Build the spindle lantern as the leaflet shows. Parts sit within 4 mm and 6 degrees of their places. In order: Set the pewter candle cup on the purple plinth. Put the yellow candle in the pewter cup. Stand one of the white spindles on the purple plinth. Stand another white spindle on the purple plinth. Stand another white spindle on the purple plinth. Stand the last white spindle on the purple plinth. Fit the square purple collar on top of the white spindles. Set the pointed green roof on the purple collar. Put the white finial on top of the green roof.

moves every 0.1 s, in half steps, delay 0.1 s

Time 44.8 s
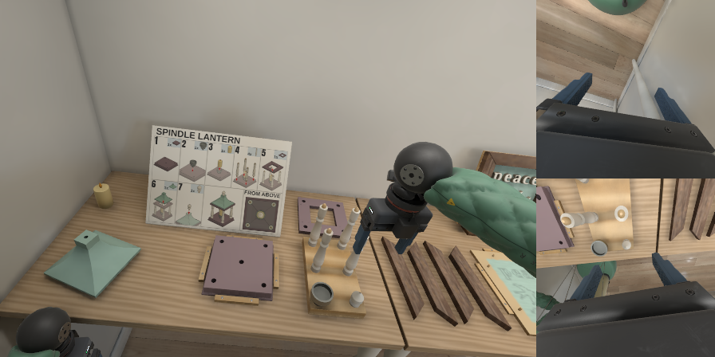C536 R571616352500600500600500507088e647572252 L403715324500600500401500487110e397704206

R423588486501510502500
R429596487501510502500
R437600489501510502500
R454600491500508500500
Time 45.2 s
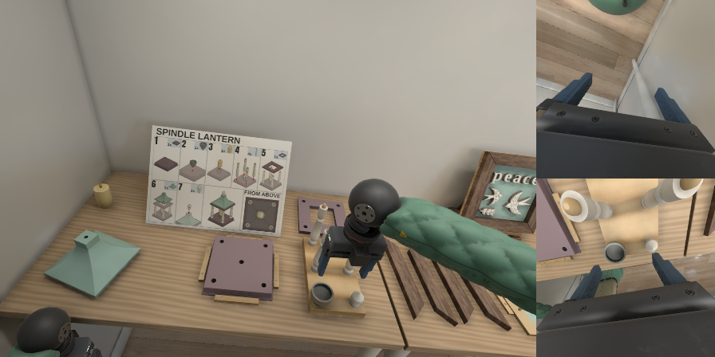C536 R556636350500600500600500500088e646571262 L403715324500600500401500488110e397704206

R471592494
R485570496500502500500
R493548497
R498522497
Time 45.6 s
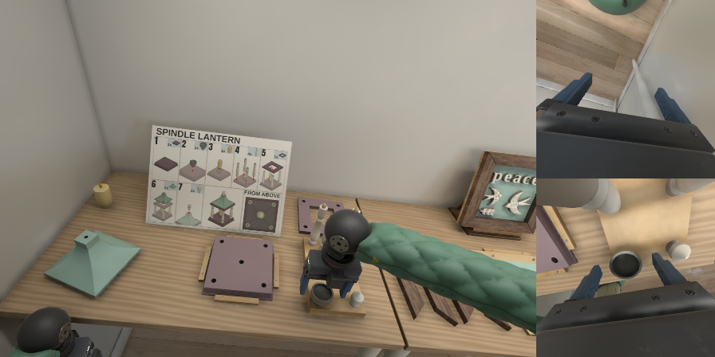C536 R551653349500600500600500497088e645573270 L403715324500600500401500488110e397704206

hold
hold
hold
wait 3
R498494497
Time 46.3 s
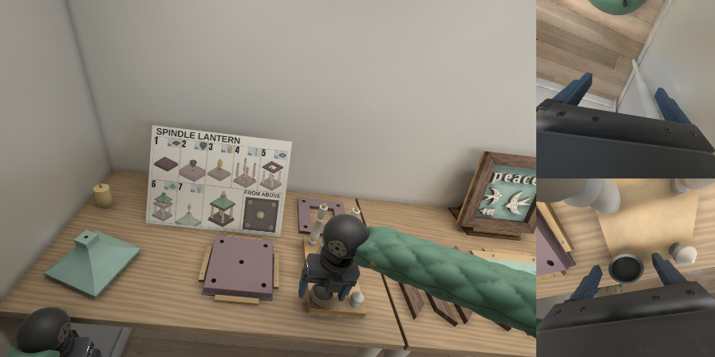C536 R551655349500600500600500497088e645573271 L403715324500600500401500487110e397704206

hold
R498494497
hold
hold
hold
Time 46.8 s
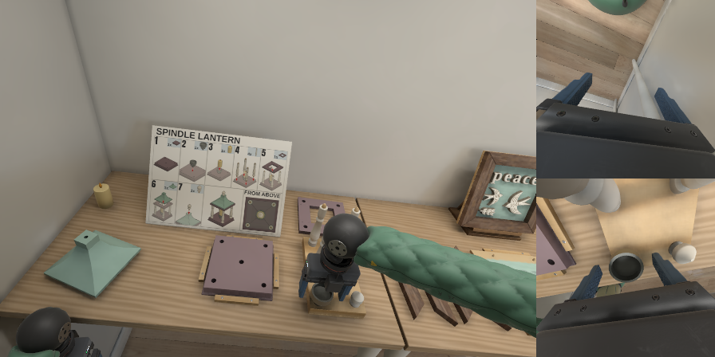C536 R551655349500600500600500497088e645573271 L403715324500600500401500487110e397704206

R499498498500500500460
R499498498500500500460
R498496497500500500460
R498496497502500499460
R498496497502500499460
R499496498500500500490
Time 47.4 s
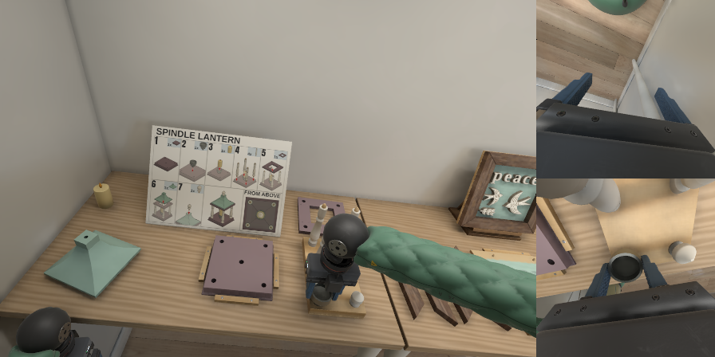C536 R551655349500600500600500497054e645573271 L403715324500600500401500488110e397704206

R499488498500500500490
R499466498500500500490
R491448501
R476436508
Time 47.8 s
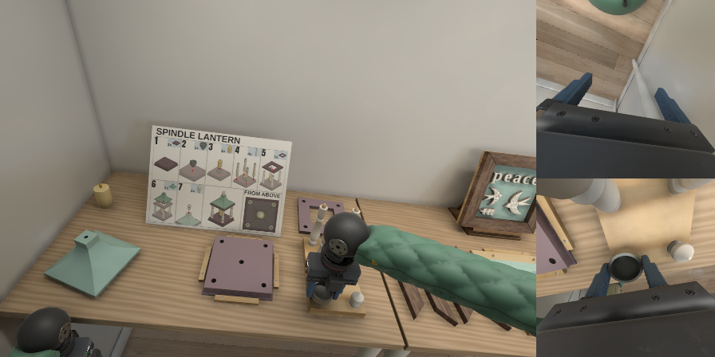C536 R551653349500600500600500497053e645573270 L403715324500600500401500488110e397704206

R454442518
R429456532500500500500
R407470543
R396480548
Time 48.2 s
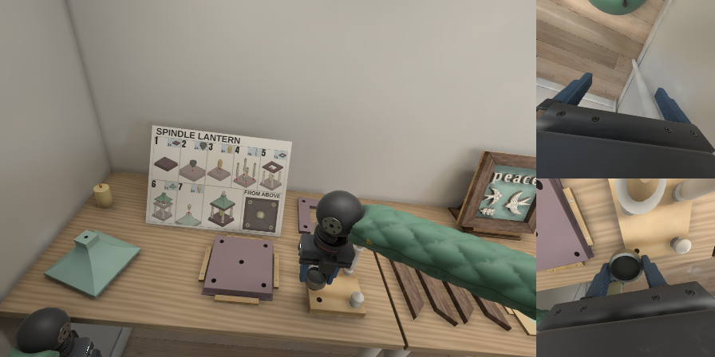C536 R543642353500600500600500497053e643573280 L403715324500600500401500487110e397704206

R398488547e454506627
R398490547e446504626
R397494545e440502622
R397502545
